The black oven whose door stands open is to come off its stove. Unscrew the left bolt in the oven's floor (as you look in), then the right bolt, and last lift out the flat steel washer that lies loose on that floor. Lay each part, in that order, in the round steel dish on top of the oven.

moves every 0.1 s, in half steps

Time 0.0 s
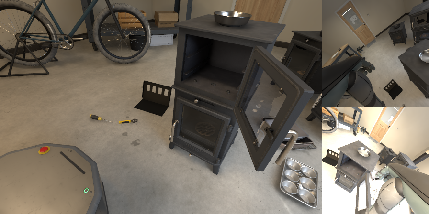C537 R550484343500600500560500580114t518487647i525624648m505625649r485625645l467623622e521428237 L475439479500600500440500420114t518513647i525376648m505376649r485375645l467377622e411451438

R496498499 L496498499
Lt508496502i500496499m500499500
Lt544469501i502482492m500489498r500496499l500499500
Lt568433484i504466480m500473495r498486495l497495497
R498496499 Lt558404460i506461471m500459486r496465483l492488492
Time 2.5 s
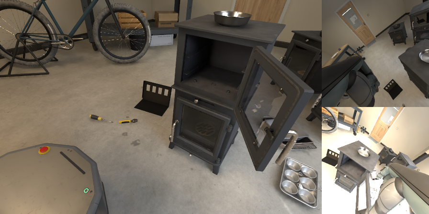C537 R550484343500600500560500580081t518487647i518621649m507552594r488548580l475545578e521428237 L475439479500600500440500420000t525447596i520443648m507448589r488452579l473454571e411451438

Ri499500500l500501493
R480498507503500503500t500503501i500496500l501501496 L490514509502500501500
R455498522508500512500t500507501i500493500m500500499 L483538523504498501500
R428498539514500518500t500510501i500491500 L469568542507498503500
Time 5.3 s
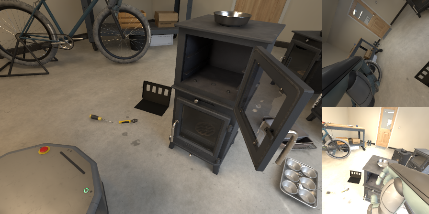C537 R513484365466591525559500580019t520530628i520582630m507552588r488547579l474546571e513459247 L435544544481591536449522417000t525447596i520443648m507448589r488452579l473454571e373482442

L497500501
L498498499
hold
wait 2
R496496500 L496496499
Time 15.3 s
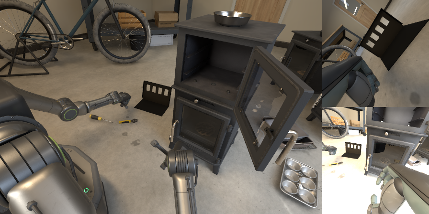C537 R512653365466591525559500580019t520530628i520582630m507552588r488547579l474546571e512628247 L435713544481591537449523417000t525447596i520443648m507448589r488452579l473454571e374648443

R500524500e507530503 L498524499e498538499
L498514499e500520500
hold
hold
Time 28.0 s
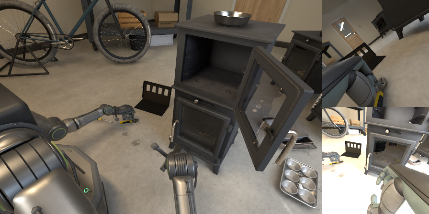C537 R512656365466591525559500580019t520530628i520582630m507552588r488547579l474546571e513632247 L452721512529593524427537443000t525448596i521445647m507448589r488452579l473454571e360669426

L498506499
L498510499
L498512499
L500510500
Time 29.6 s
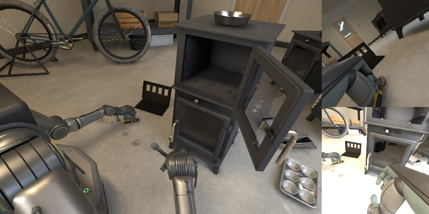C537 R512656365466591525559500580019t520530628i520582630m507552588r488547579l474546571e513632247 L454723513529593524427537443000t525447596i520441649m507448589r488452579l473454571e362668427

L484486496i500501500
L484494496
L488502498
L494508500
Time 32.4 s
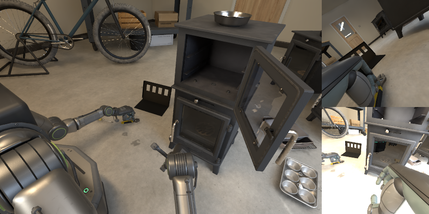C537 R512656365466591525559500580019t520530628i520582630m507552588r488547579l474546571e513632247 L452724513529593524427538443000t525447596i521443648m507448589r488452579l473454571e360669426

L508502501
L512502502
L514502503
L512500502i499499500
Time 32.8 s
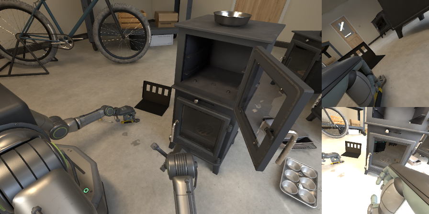C537 R512656365466591525559500580019t520530628i520582630m507552588r488547579l474546571e513632247 L454724513529593524427537443000t525447596i521445648m507448589r488452579l473454571e361668427

L508498501i499498501
L503490499
L499484497i499497501
L493482497
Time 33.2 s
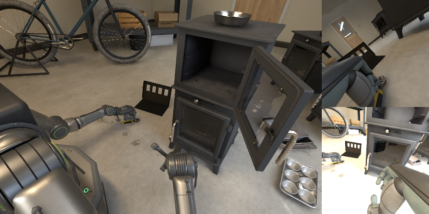C537 R512656365466591525559500580019t520530628i520582630m507552588r488547579l474546571e513632247 L454723513529593524427537443000t525447596i520442648m507448589r488452579l473454571e362668427

L486486497
L485490499i500501500
hold
hold
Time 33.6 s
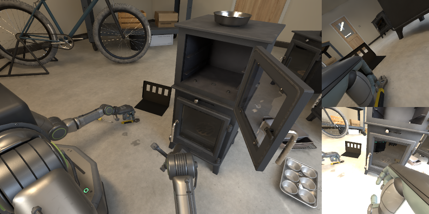C537 R512656365466591525559500580019t520530628i520582630m507552588r488547579l474546571e513632247 L453721513529593524427537443000t525447596i520443648m507448589r488452579l473454571e360669426

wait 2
L498502499
L496506499
L496510499
L498512499
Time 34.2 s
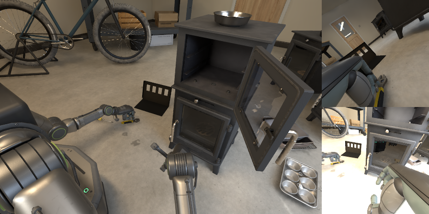C537 R512656365466591525559500580019t520530628i520582630m507552588r488547579l474546571e513632247 L452722512529593524427537442000t525447596i520443648m507448589r488452579l473454571e360669426

L500510500
L500508500
Li500501500
L500504500
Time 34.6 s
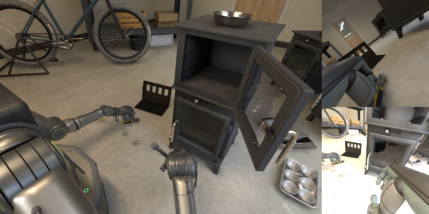C537 R512656365466591525559500580019t520530628i520582630m507552588r488547579l474546571e513632247 L452724513529593524427538443000t525447596i520443648m507448589r488452579l473454571e360669426

L504502500i500501500
L508502501
L513502501
L514502503
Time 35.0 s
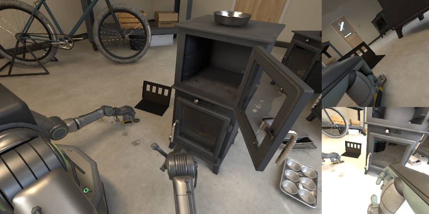C537 R512656365466591525559500580019t520530628i520582630m507552588r488547579l474546571e513632247 L453724513529593524427537443000t525447596i521444648m507448589r488452579l473454571e361668426

L512500502
L508498501
L503492499
L498484499
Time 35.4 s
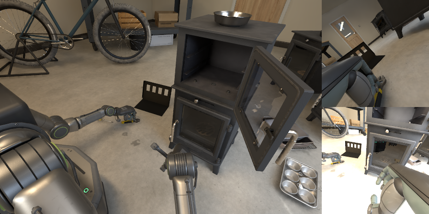C537 R512656365466591525559500580019t520530628i520582630m507552588r488547579l474546571e513632247 L455724513529593524427537443000t525447596i521444648m507448589r488452579l473454571e362668427

L492482499
L485486499i500499500
L484494496
L488502498
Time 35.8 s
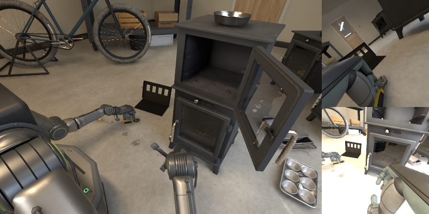C537 R512656365466591525559500580019t520530628i520582630m507552588r488547579l474546571e513632247 L453722513529593524427537443000t525447596i521443648m507448589r488452579l473454571e360669426

L494508500i500501500
L497510501i500502500
L498510499i500501500
L500508500i500499500
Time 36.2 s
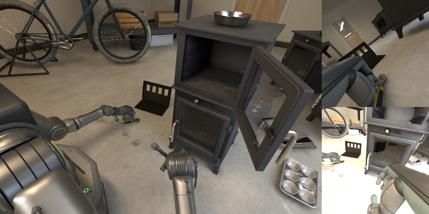C537 R512656365466591525559500580019t520530628i520582630m507552588r488547579l474546571e513632247 L452723513529593524427537443000t525447596i521444648m507448589r488452579l473454571e360669426

hold
hold
L504504500i499497501
L508504501
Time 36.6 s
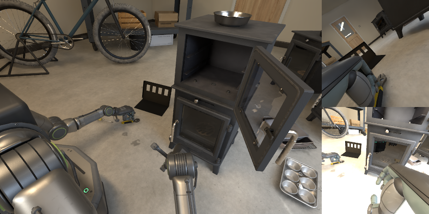C537 R512656365466591525559500580019t520530628i520582630m507552588r488547579l474546571e513632247 L453724513529593524427538443000t525448596i521444648m507448589r488452579l473454571e360669426

L513504501
L513502501
L511500500
L508498501
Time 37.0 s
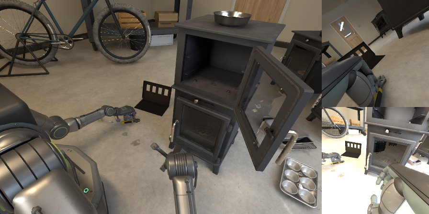C537 R512656365466591525559500580019t520530628i520582630m507552588r488547579l474546571e513632247 L454724513529593524427537443000t525447596i520443648m507448589r488452579l473454571e362668427

L504490500
L500484500i500498501
L492482499
L484486498i500499500
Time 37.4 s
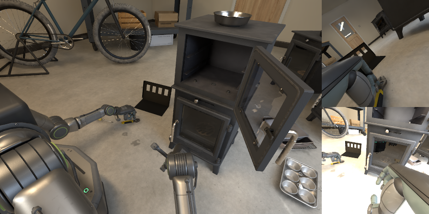C537 R512656365466591525559500580019t520530628i520582630m507552588r488547579l474546571e513632247 L454722513529593524427537443000t525447596i520442649m507448589r488452579l473454571e362668427

L484494498i500501500
L488502498
L494508500
L496510499
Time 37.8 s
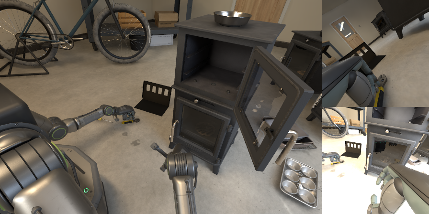C537 R512656365466591525559500580019t520530628i520582630m507552588r488547579l474546571e513632247 L452723513529593524427537443000t525447596i520443648m507448589r488452579l473454571e360669426

L498510499
L500508500
Li500501500
hold
L504502500
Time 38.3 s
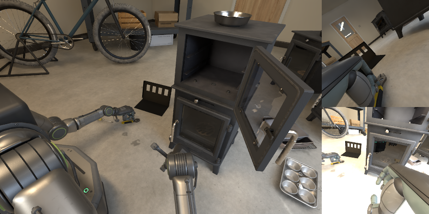C537 R512656365466591525559500580019t520530628i520582630m507552588r488547579l474546571e513632247 L452724513529593524427538443000t525447596i520443648m507448589r488452579l473454571e360669426

L508502501
L513502501
L515502501
L512500502
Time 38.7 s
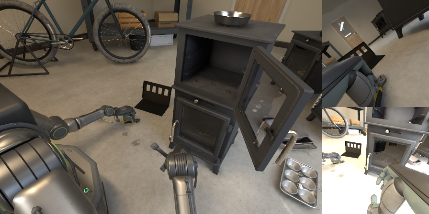C537 R512656365466591525559500580019t520530628i520582630m507552588r488547579l474546571e513632247 L454724513529593524427537443000t525447596i521445648m507448589r488452579l473454571e362668427

L508498501
L502490501i500498501
L498484499
L492482499i499498501
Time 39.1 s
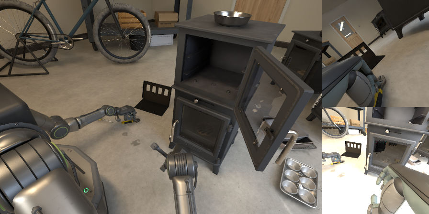C537 R512656365466591525559500580019t520530628i520582630m507552588r488547579l474546571e513632247 L455723513529593524427537443000t525447596i521443648m507448589r488452579l473454571e362668427

L486486497
L486492497
Li500499500
Li500499500
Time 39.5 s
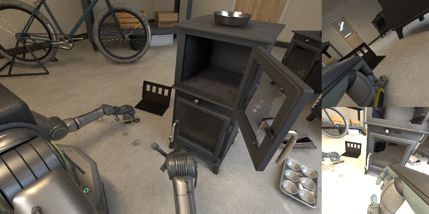C537 R512656365466591525559500580019t520530628i520582630m507552588r488547579l474546571e513632247 L453722513529593524427537443000t525447596i521444648m507448589r488452579l473454571e360669426

hold
hold
L498502499i500498501
L496506500
L496508500
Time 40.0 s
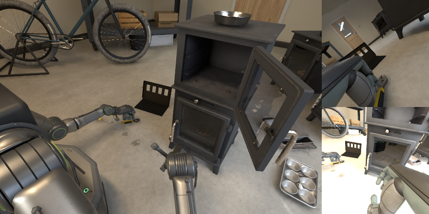C537 R512656365466591525559500580019t520530628i520582630m507552588r488547579l474546571e513632247 L453722513529593524427537443000t525448596i521444648m507448589r488452579l473454571e360669426

L498510499
L500510500
L500508500
L500506500i499499500
